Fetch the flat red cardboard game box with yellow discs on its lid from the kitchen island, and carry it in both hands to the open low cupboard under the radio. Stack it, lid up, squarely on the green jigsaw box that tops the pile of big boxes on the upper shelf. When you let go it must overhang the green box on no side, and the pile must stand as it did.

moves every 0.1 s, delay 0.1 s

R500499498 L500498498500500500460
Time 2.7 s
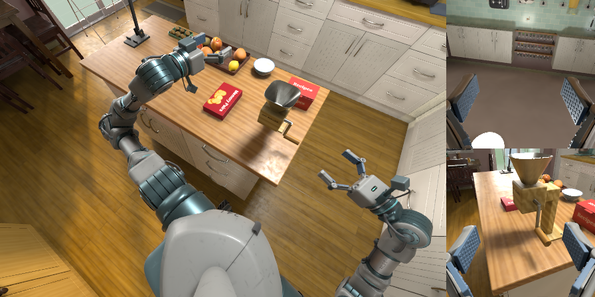C563 R578617300443508581582497558096e603675205 L494579380568506573427504568096e401632340 E544563

L501500499499499500460
L503503501497498499460
L506509504494496498460
L508514507491494498460
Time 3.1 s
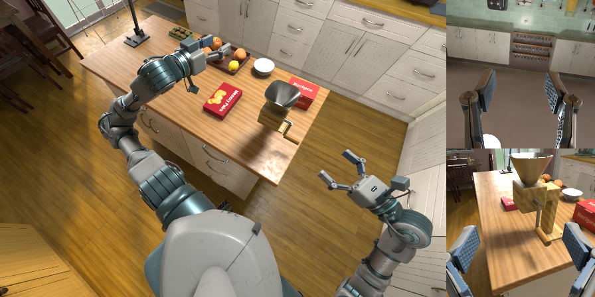C563 R578618300443508581582497558096e603675205 L496582382565510575424510564034e401630340 E544563

L511519510488492498460
L513522512485491497500
L514524512484490497500
L513525511485490497500
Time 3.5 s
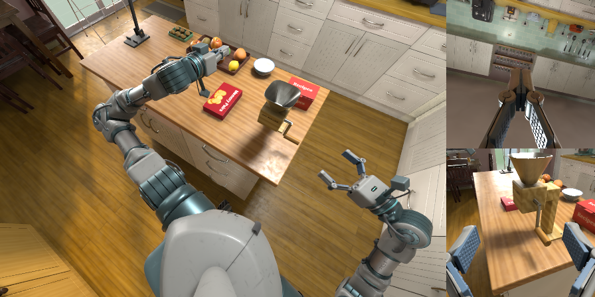C563 R578618299443508581582497558096e603675205 L501592387556523579418524552000e401618343 E544563

L513525512485490496500
L514526512484491496500
L514526512484491497500
L514527511485490497500
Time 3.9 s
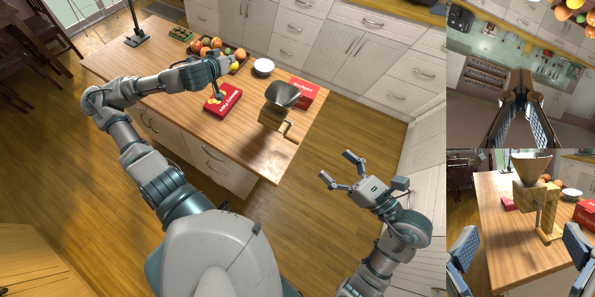C563 R578618299443508582582497558096e603675205 L507604393547539579413539532000e405602345 E544563

L514528511485490497500
L514528512484491497500
L514530512484491496500e525477509
L515531512485490496500e527482511
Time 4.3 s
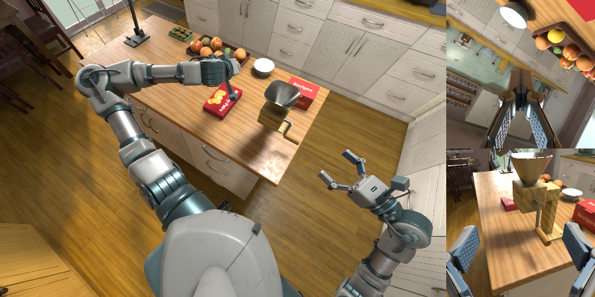C563 R578618299443508582582497558096e603675205 L514619400536557573413549505000e414588348 E544563

L515532512485490496500
L515533512484491496500
L515536512484491497500
L516538512485491497500
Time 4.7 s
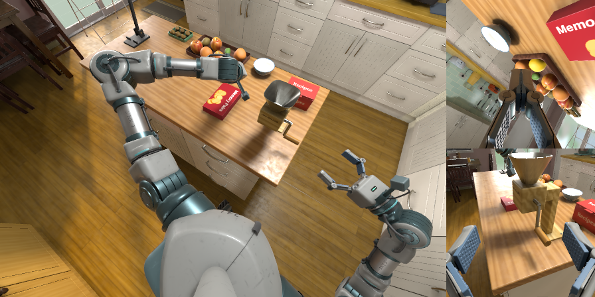C563 R578618299443508582582497558096e603675205 L521633406530571564416551483000e428582352 E544563

L515538512486491496500
L514537511487492496500
L511530508490494497500
L507519505494497498500e516508507
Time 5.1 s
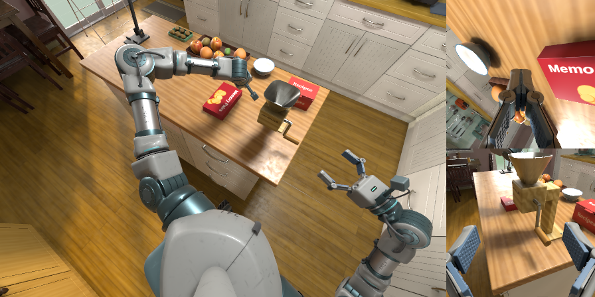C563 R578618299443508581582497558096e602675204 L527651411526581552422549462000e440583357 E544563

L503509501497499499500e508508505
hold
hold
hold
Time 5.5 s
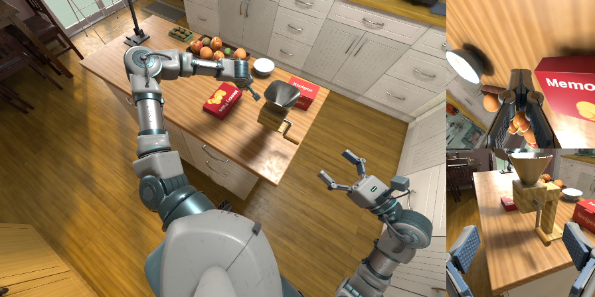C563 R578618299443508581582497558096e603675205 L528653412526582551422549461000e441585358 E544563

L500498499
hold
hold
L500496498
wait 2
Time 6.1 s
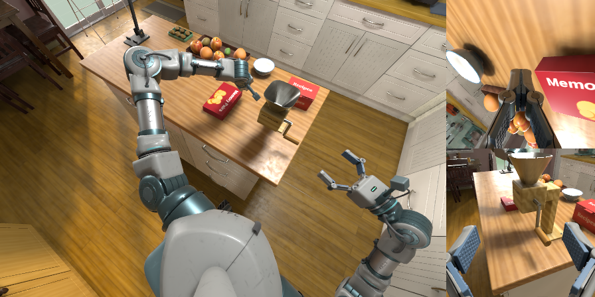C563 R578618299443508581582497558096e602675205 L528652412526582551422549461000e441585358 E544563

L500498498
hold
L500499498500499500500
L500502498499498499500
L499506499499496497500
L499513499498492495500
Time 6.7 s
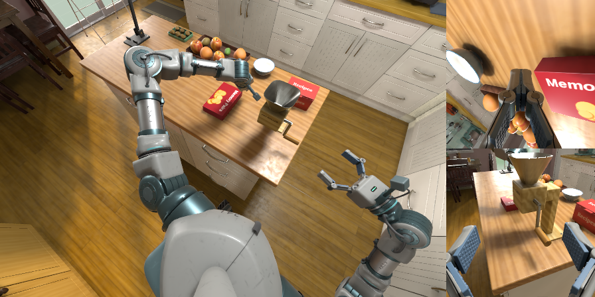C563 R578618299443508581582497558096e602675205 L528654412526582551424550458000e441585358 E544563

L499519499497489493500
L500523500496487492500
L498523502495486491500
L493517506495485491500e504507503
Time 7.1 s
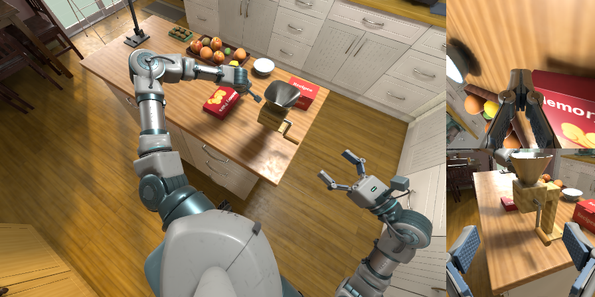C563 R578618299443508581582497558096e602675205 L527664413526582551440555442000e443590360 E544563

L487510511496484491500e502502501
L483503515496484492500
L478500518495484493500
L475499520495484493500
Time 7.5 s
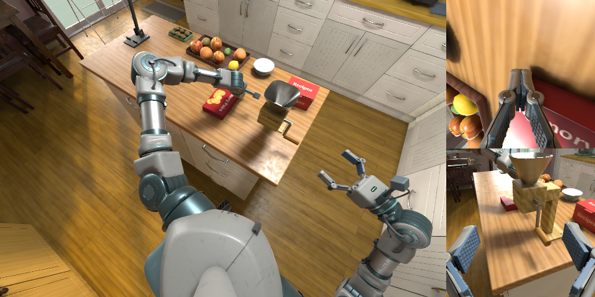C563 R577618299443507581582497558096e602675205 L520668420525583551464556426000e440591360 E544563

L474499520495484492500
L474499519495484492500
R499498499 L474499518495484493500
L473498516496485493500
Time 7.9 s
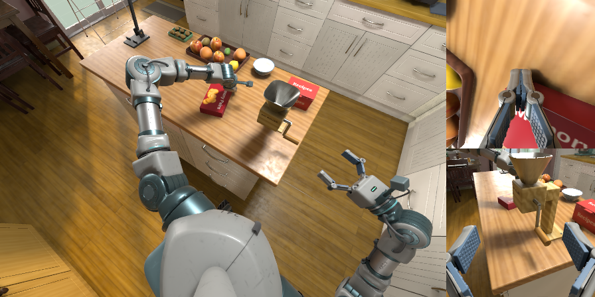C563 R578618299442508581582497558096e602675205 L510668428523584549490553416000e435594359 E544563

L471498514496485493500
L469498513495484492500
L468499512495483492500
L466500510495484493500
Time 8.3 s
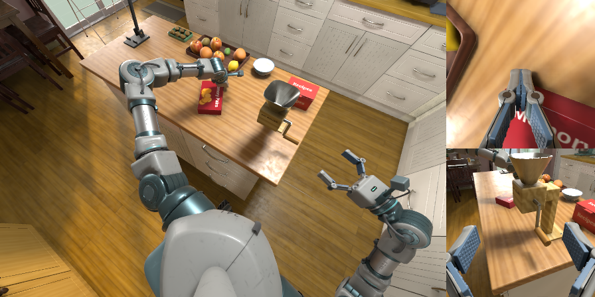C563 R578618299442507581582497558096e602675205 L498667435521585549516546413000e428597358 E544563

L465500508496484493500
L464499505496484493500
L462499503495484494500
L462500501495484493500
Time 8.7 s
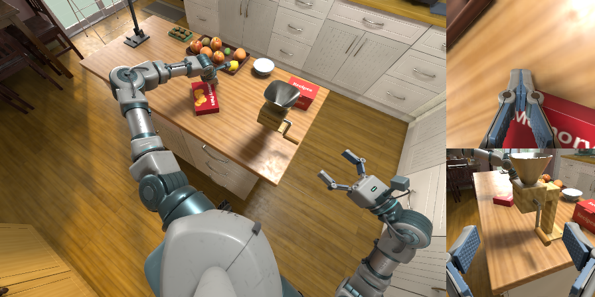C563 R578618299442507581582497558096e602675205 L483667438519586547542537417000e420600355 E544563

L462500499496484493500
L462500496496485494500
L462499493496485495500
L462500491496485495500
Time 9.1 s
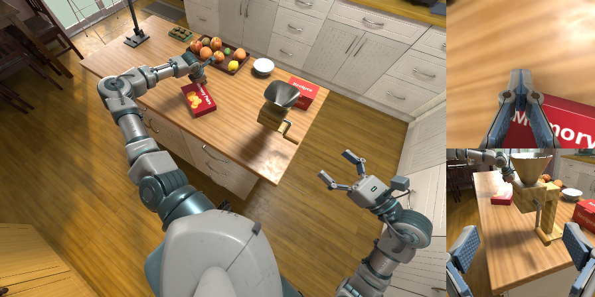C563 R578618299442508581582497558096e602675205 L470667437518587546561527425000e409607349 E544563

L464499489496486495500
L470494490496485495500
L477487493496484494500
L487475495497484493500
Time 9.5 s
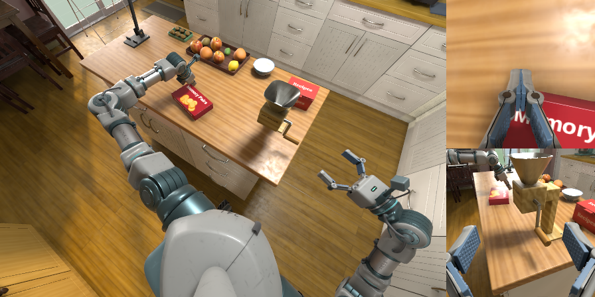C563 R578617299442508581582497558096e603675205 L456666434516588545578517440000e402616343 E544563

L495467495498484493500
L499465495498486494500
R501499498 L499470496498488495500
L499478497499491496500
